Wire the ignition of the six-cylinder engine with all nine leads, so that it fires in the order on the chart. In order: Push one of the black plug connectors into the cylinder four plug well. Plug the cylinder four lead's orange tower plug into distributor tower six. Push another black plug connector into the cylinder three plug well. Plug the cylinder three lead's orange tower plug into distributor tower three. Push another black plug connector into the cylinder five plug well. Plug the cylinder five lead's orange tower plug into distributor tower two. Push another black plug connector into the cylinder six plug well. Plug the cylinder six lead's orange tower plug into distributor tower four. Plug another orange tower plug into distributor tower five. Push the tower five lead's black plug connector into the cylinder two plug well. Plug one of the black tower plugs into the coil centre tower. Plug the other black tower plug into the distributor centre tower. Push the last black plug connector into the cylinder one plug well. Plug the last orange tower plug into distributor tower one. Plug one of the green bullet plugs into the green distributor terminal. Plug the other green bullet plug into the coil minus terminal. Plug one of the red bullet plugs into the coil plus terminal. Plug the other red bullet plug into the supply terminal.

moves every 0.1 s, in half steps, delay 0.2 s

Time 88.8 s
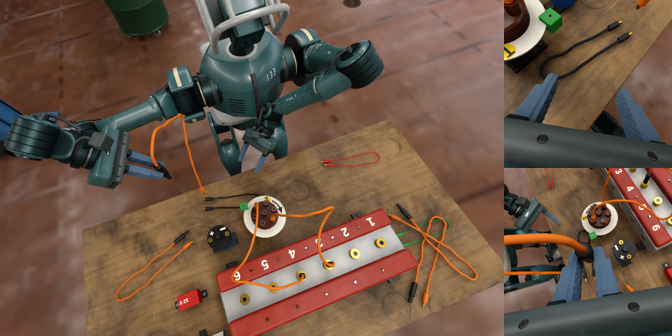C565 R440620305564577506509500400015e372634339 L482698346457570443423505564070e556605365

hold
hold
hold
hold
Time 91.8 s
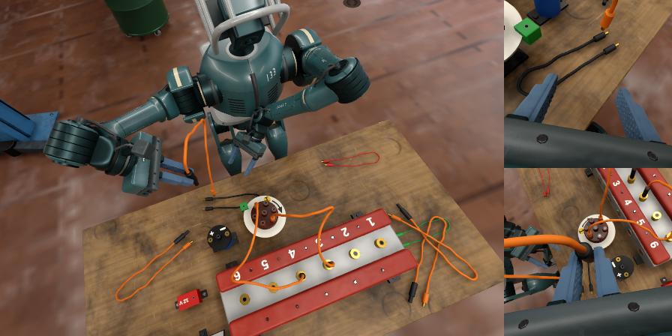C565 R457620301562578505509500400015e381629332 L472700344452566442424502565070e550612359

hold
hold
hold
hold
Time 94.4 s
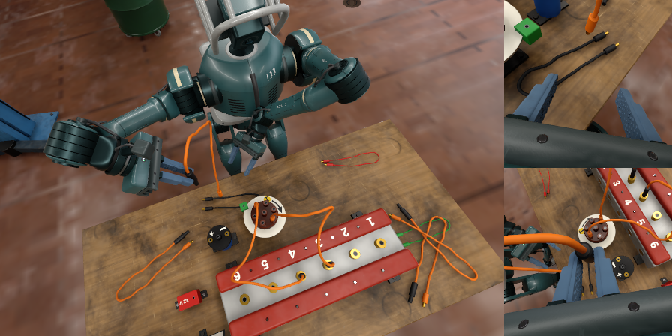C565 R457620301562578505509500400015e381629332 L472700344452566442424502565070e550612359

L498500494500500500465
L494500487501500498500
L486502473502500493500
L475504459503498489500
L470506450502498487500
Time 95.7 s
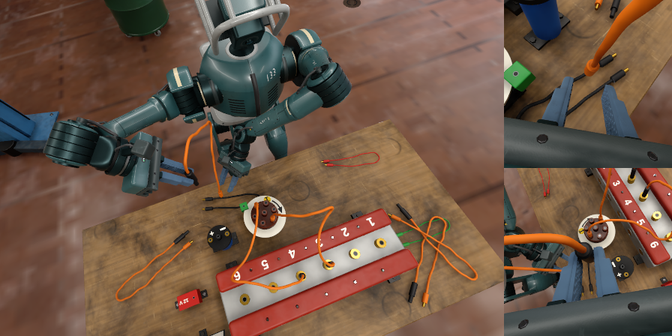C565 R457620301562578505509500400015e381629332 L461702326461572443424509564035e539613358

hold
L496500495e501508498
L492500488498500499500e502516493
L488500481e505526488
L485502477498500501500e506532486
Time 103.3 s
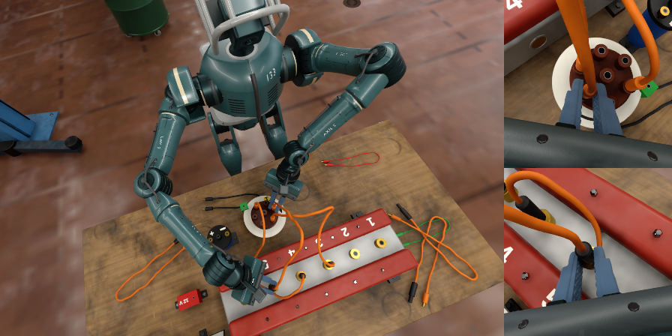C565 R501698245559578480466501406015e418655311 L504694303471582450413500550014e572611368

R500502500 L500514500e494502495
R500504500 L500528500e493510490
L500534500e496516487
L500536500e496518487
L500538500
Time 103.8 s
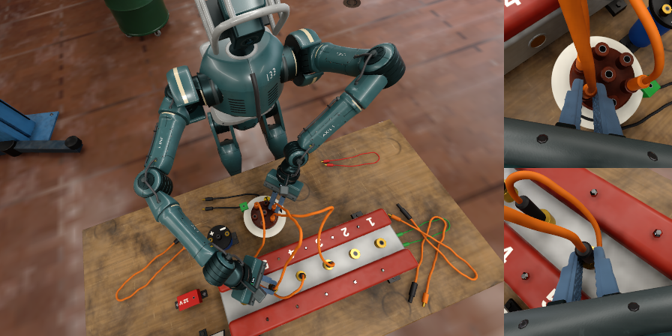C565 R501698245559578479466501406015e418655311 L504696303470581449413500550014e572611368

L500534500
L500518500
L500500500
L500498500
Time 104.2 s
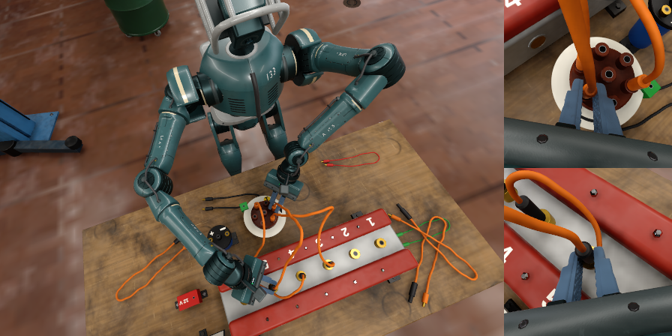C565 R501698245559578479466500406015e418655311 L504696303470580448413500550014e572611368

L498496501
hold
hold
L500502500
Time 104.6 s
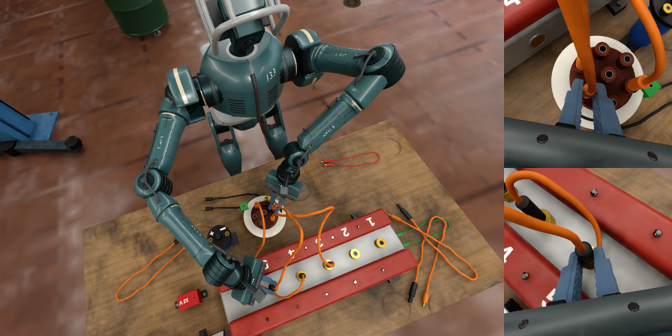C565 R501698245559578480466501406015e418655311 L504696303471582450413500550014e571611368

R500504500501500502510 L500504500500502500510
L500506500
R499504498
hold
R500500500
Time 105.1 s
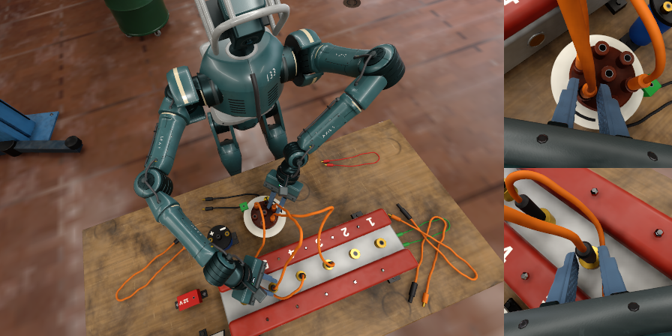C565 R501699245558579480466501406025e418655311 L504697303470582450414500551024e571611368

R496496501 L503496503
R492492502 L505490509
R483482505 L509482516
R473472508 L513474523e514476525
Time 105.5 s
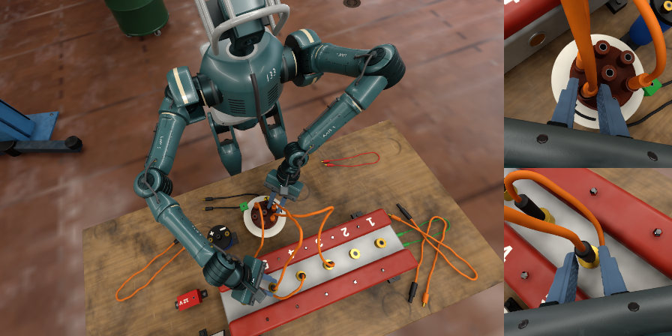C565 R500698245558579480466501406025e418655311 L504696304470582450414500551024e572611368

R464460511 L521464533e522470537
R458450515e455472511 L525454541e529468548
R455440516 L526444544e536468556
R453434516 L526438544e537472560
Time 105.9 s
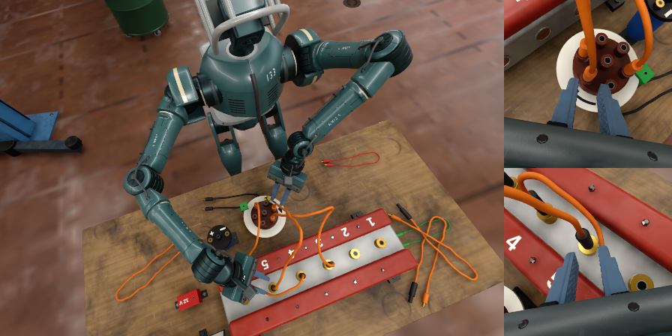C565 R494692247558579480466501406025e412652312 L508690310471582450414500551024e575606373

R451432517500500500500 L525432541e536476562
R451432517 L522428537e533482561
R451430517 L519424534e532488559
R453428516 L518424532501498502500e529492556
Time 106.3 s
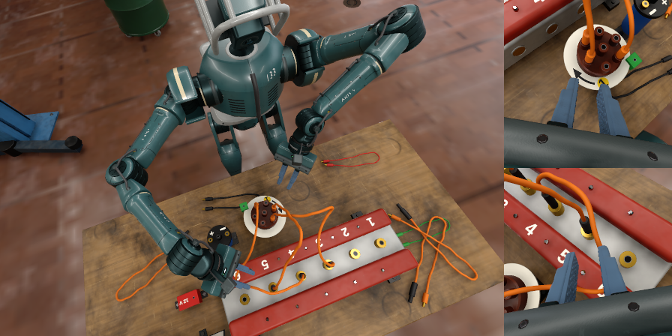C565 R484678250558579479466501406025e402646315 L513676319470581450414500551024e583600386

R455426516 L518424532e527494555
R458426515 L518424532e524496551
R460426514 L517428528e520498544
R460426514 L516436524e515500537
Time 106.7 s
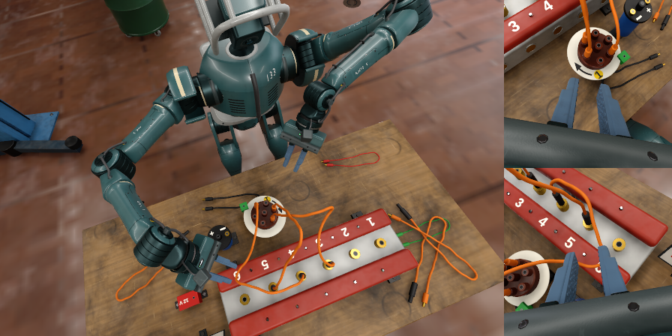C565 R474662254558579479466501406025e395640319 L517659326470581450413499550024e590598399

R460426514 L512456519e510500526
R462426513 L508472512
R464430513
R469440509 L500498500
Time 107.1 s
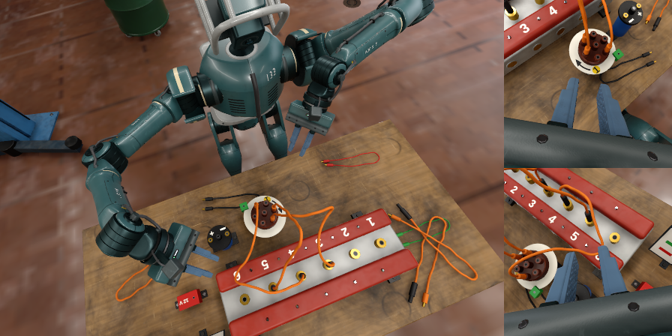C565 R466646257558579480466501406025e392635322 L520647331470581450413499550024e593598407

R477456507
R487472506 L500500500
R494488502
hold
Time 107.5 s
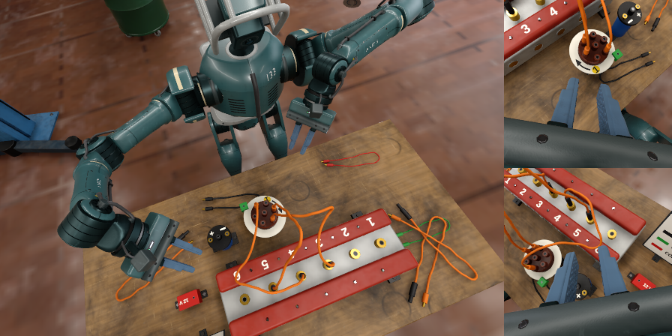C565 R460634259558579480466501406025e391630323 L521646331470581450413499550024e594598408

R500502500
hold
R500500500
B500498500
B500493500
B500488500
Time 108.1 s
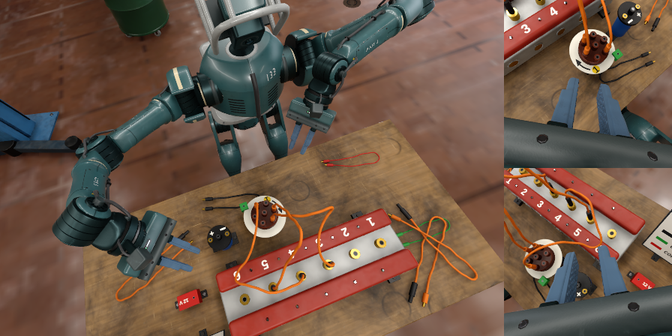C565 R459633259558579480466501406025e392629323 L521646332470581450413499550024e594598408

B500483500
B500478500
B500474500
B500471501
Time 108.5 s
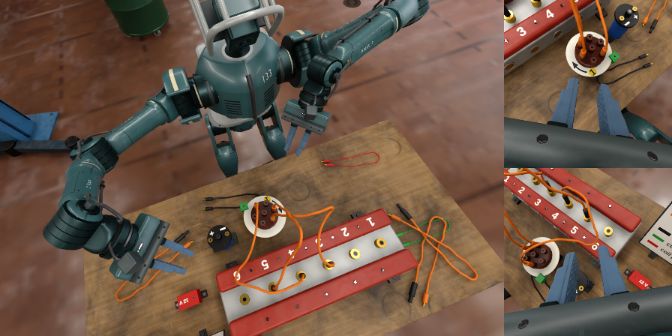C565 R455633258558579480466501406025e387629322 L516646330470581450413499550024e589598406

B500468501
B500466500
B500464500
B500463500
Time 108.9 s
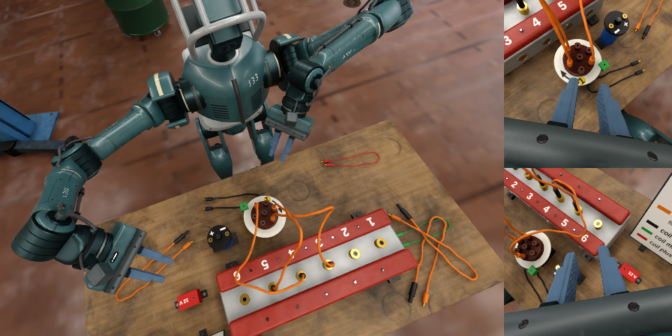C565 R444633253558579480466501406025e376629317 L505646326470581450413499550024e578598402

B500463501
B501463501
B501464500
B500465500
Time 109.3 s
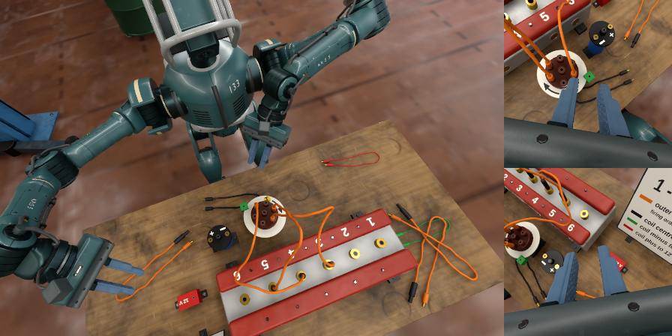C565 R429633248558579480466501406025e361629312 L490646321470581450413499550024e563598397

B500468500
B500471501
B500474500
B500478500
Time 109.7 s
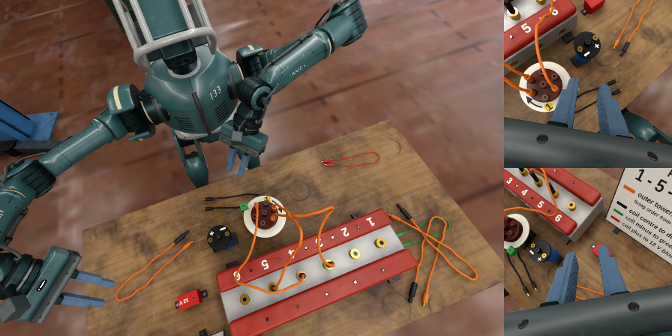C565 R415633243559579480466501406025e347629307 L476646315471582450413499550024e549598392

L500500500 B500482500
B500487501
B500492500
hold
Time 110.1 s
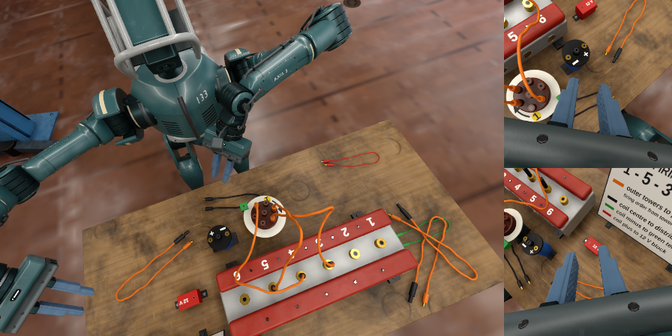C565 R406633239559579480466501406025e338629303 L467646312471582450413499550024e540598388

hold
hold
L496506499500500500511
L487516500498498501500
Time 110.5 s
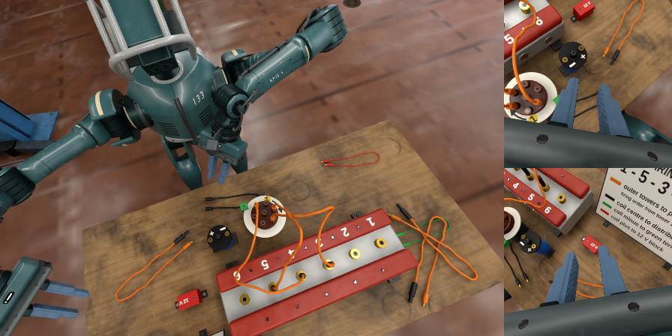C565 R404633239558579480466501406025e336629303 L465646311470581450413499550024e538598388

L475534499496496501500
L464550498492496500500
L453564497490496501500
L446572495490494501500e435460463
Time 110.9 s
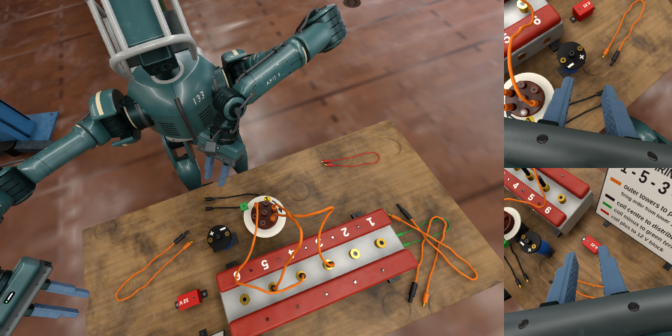C565 R404633239558579480466501406025e336629303 L463650311471581449413499548035e536597386

L444574494490492501500
L443572492490494501500
L443572490492494502500
L444572488492494502500
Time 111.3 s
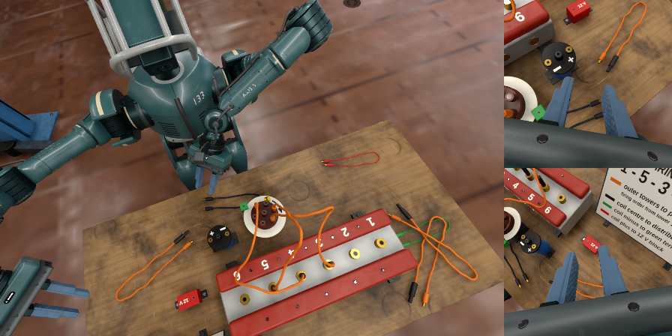C565 R404633239558579480466501406025e336629303 L452665310473576441410503544035e523589378

L446572493490494503500
L446572500489494503500
L447574505488494502500
L450574509488494502500e430566419
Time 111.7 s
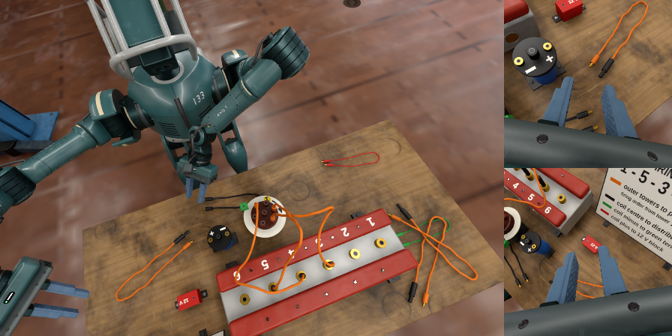C565 R404633239558579480466501406025e336629303 L440680308475572436409504541035e510594359

L457566509490494503500e430560435
L464554505492494502500
L475536501
L485522498496498501500
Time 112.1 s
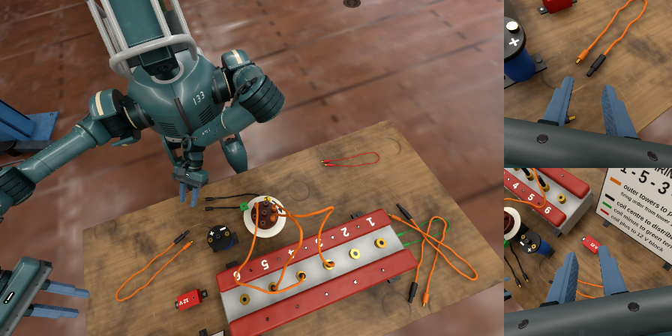C565 R404633239558579480466501406025e336629303 L429696309477567429407506536035e496608342

L494510500498500501500
hold
hold
hold
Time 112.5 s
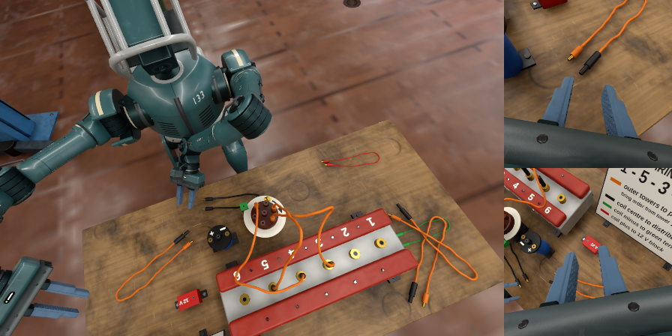C565 R404633239558579480466501406025e336629303 L425701310478564427406506534035e490614337

R506500500499498498500
R516498504500494494500
R527496506498492488500
R536494510499490484500
R544490514500486479500e501508498
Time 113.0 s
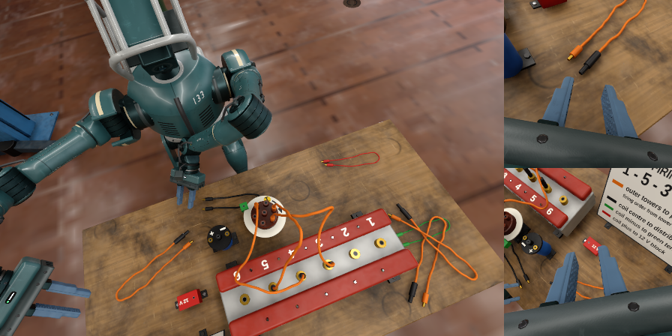C565 R406633239560577481468502405025e336629302 L425701310478564427406506534035e490614337

R553488517498482473500e501508498
R560482519499482469500e501510498
R563476523500482465500e503514495
R566468524502484458500e501516496
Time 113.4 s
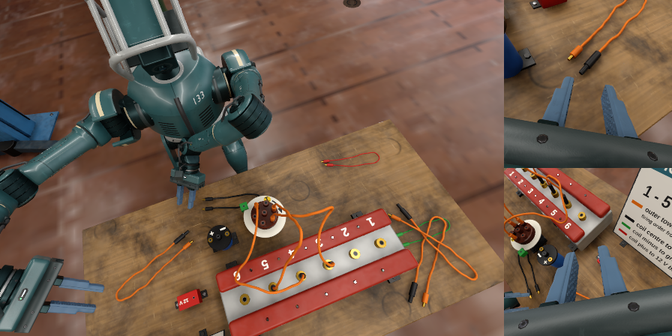C565 R415631242573567487478505403025e337631302 L425701310478564427406506534035e490614337

R564464525503486453500e500522494
R561458521506488450500e502526493
R555450517509492447500e504524493
R547448511513496446500e503524495
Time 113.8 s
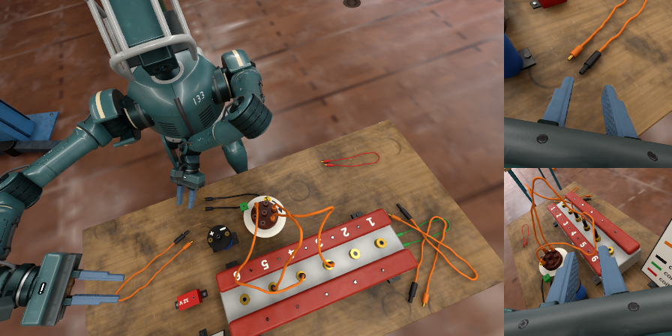C565 R429625247590543497492511401025e337635301 L425701310478564427406506534035e490614337

R538446501517502445500e503526495
R528450488521508446500e503528495
R519458473526514446500e503530495
R509472460533520450500e498530499
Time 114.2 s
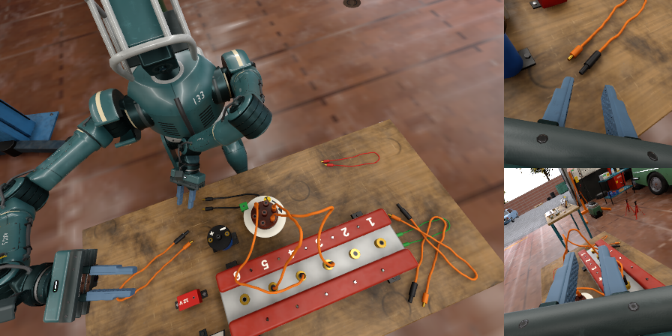C565 R440614249600505502501521402025e338640299 L425701310478564427406506534035e490614337

R500492446542524458500e499536498
R495514435546528465500e499536498
R495540428553530474500e500536500
R495568428557530483500e500530500
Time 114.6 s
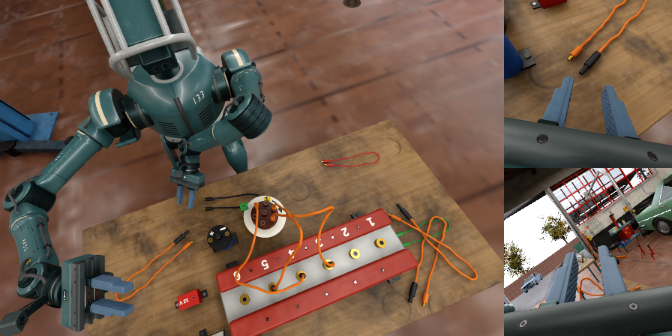C565 R442608241594471484498543410025e338646299 L425701310478564427406506534035e490614337

R497598434562530492500
R498624446566526503500
R502646466572518510500e497532505
R508662485587510503500e501534504
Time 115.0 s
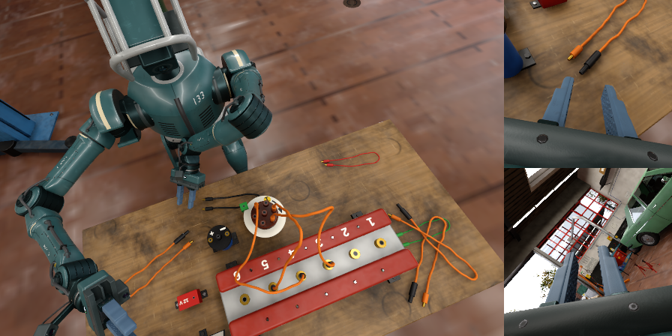C565 R441622226583473451488576437025e339654298 L425701310478565427406506534035e490614337

R502676499596510500500e503534503
R480672508592514508500e494528508
R463664530585510518500e487526512
R460652554580504522500e484526515
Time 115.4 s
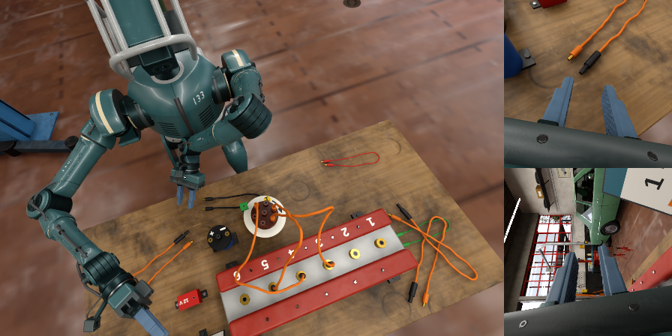C565 R442657222577511437481598494025e339661299 L425701310478564427406506534035e490614337

R464636576576498523500e489522512
R467620591573494522500e489518512
R467600604569490521500e489518512
R466580608562486519500e489516512
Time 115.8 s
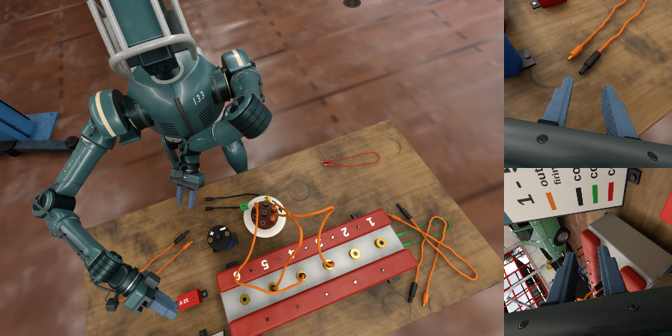C565 R434689233569556455468580550025e336667302 L425701310478564427406506534035e490614337

R468562610557482516500e491516511
R469544605552482514500e491514511
R469530599548482513500e491512511
R470518588543482510500
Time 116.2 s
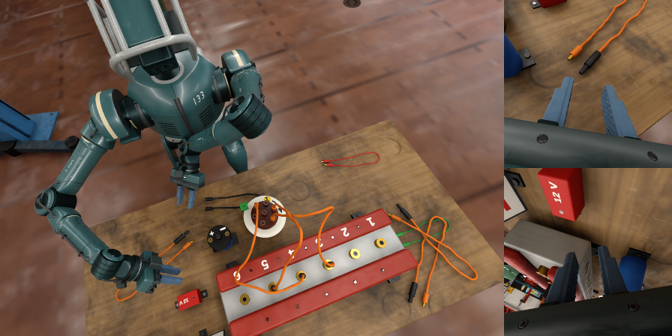C565 R427707256563578493454544577025e333670305 L425701310478565427406506534035e490614337

R473510577538482507500
R476504566531484505500
R479500554525486505500
R484498543520488504500
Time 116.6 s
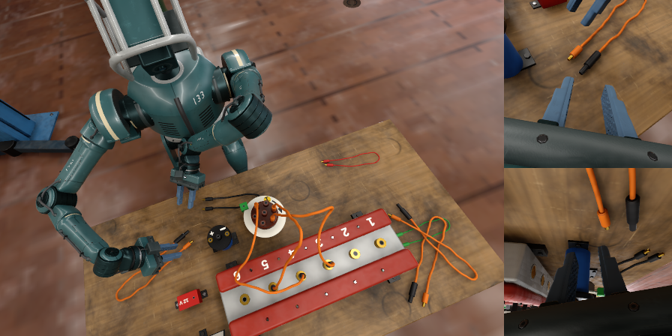C565 R420711276556579526441515579025e331672307 L425701310478564427406506534035e490614337

R486498531515490502500e499510504
R491498517509494502500
R496500507
hold
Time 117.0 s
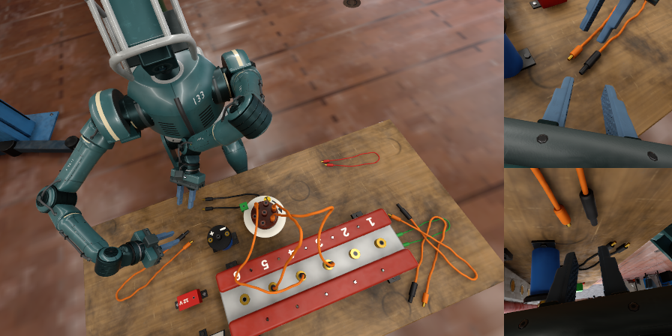C565 R416711285551575543434501575025e330673308 L425701310478564427406506534035e490614337

hold
hold
hold
R500518500500500500504
R500538500
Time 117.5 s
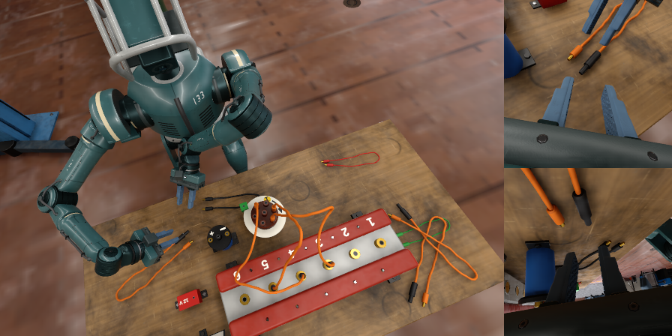C565 R416711286550574545433500575025e330673309 L425701310478564427406506534035e490614337

R500548500
R502544499
R500528500
hold
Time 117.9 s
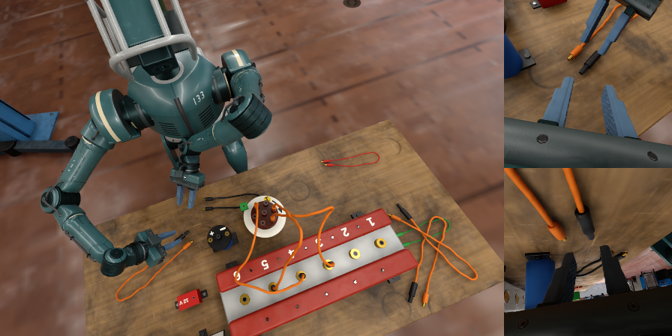C565 R416718286550574545433500574029e330676309 L425701310478564427406506534035e490614337

R499502498
hold
hold
R499508502501500498500
R495516504503500495500
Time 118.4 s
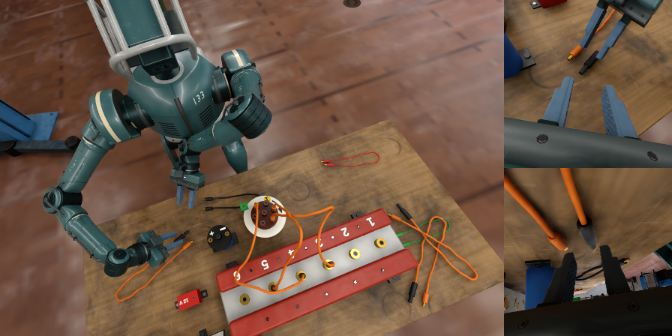C565 R416721286550574545433500574029e331677309 L425701310478564427406506534035e490614337

R495524504503500497500
R496526501503498497500
R499524502
R498518501
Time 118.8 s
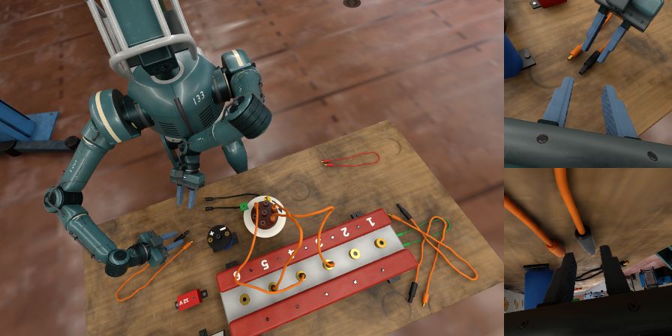C565 R415724287551573546433500575029e330678310 L425701310478564427406506534035e490614337

R500508500
hold
R500500500500500500471
hold
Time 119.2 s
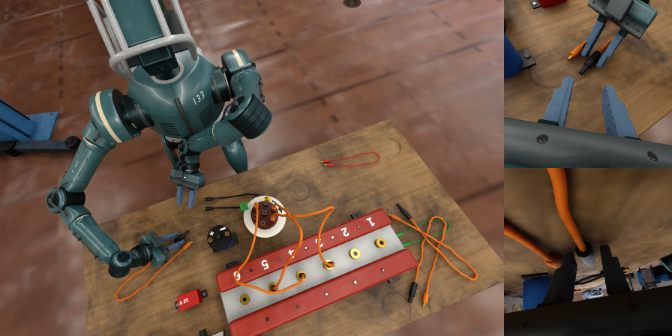C565 R415728287552572547433500574029e331680311 L425701310478564427406506534035e490614337

R500500500
hold
hold
hold
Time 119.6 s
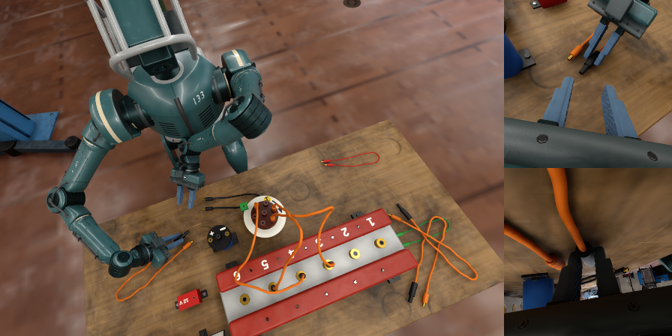C565 R415728287552572547433500574016e331680311 L425701310478564427406506534035e490614337

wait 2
R500492500
R500478500
R500458500498500501500
R498442501498498501500
R494438500492494500500
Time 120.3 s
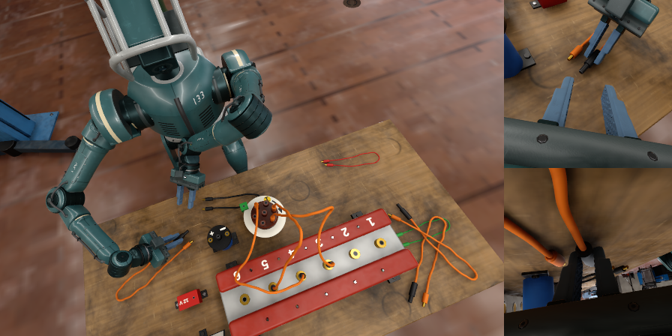C565 R415726287552572547433500574015e331679311 L425701310478564427406506534035e490614337

R491438498485490500500
R487442500479486500500
R485446500475482501500
R483448499471480502500
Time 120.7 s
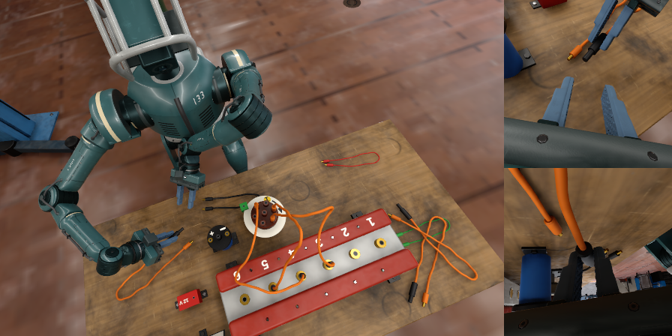C565 R414713287550575544430504571015e329674310 L425701310478564427406506534035e490614337

R482448497471478500500
R483444499469478501500
R480444498469478501500
R483444499469478501500
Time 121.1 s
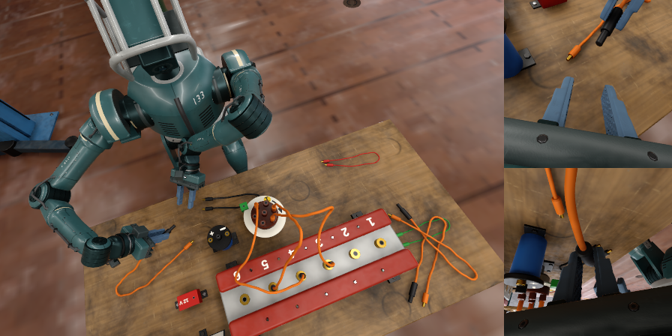C565 R410702287543583535420517558015e326669310 L425701310478564427406506534035e490614337

R482446497471480500500
R483446499471480500500
R485446498471480500500e490472503
R484444496469480501500
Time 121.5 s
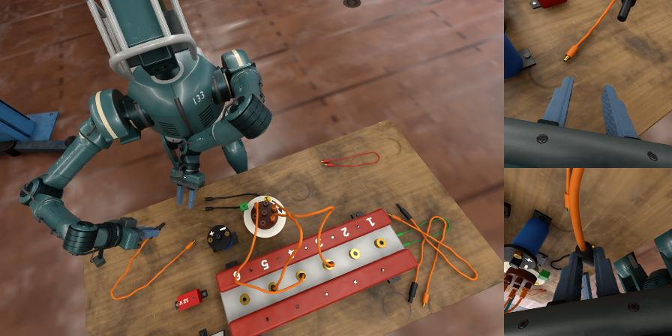C565 R407690286538590522412528539015e324663310 L425701310478564427406506534035e490614337

R484444496469480501500
R484444496469478501500
R484442496469478501500
R484442496469480501500
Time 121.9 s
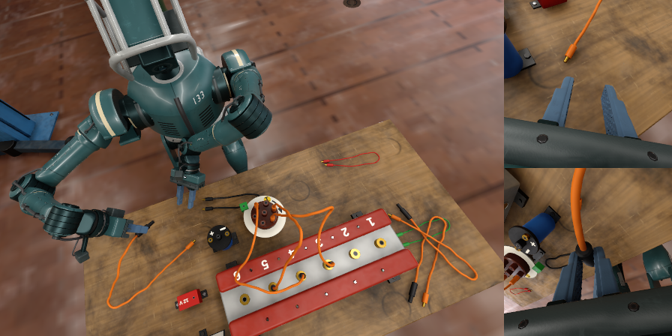C565 R403678285536593506408534518015e322658311 L425701310478564427406506534035e490614337

R485444498471480500500
R485444498471480502500
R484442496470480503500
R484442496469480501500
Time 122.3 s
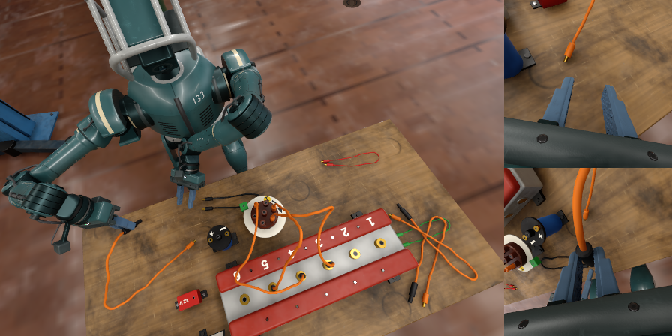C565 R400666285536593491407535496015e320654312 L425701310478564427406506534035e490614337

R485442498471478500500
R487442498469478501500
R487440498469480501500
R485440498469480501500
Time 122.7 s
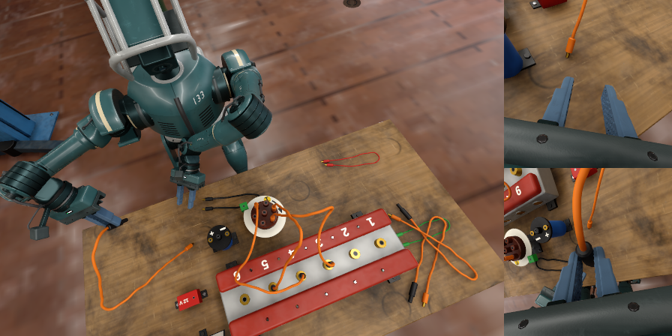C565 R397653284537590477409531474015e319650313 L425701310478564427406506534035e490614337

R485440498469480501500
R487440498469480501500
R487440498470480499500
R487442498471478500500
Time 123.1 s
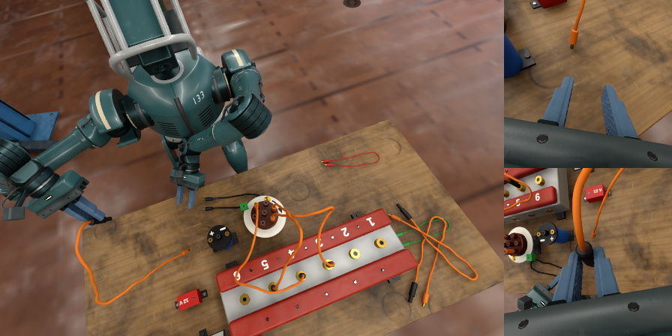C565 R394640283541583463414522454015e319648314 L425701310478564427406506534035e490614337

R487442498471480500500
R489444499471482500500
R490450501475484499500e494490508
R492464500481488499500e494492508
